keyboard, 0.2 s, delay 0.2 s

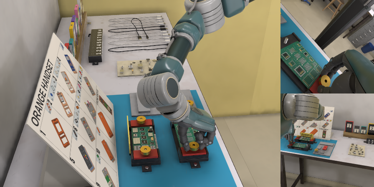R 125 570 642, 1 100 -2, 94 0 35, 19, tips 16 29 125, 24 62 126, 7 63 126, -10 40 66, -21 39 59. Base. Camera 616, -1 54 84, 100 2 0

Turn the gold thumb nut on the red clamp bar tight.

> e10 x15 thumb 1 5 -1 index -1 -3 -1 middle 0 -3 0 ring 0 0 -1 little 1 0 -1
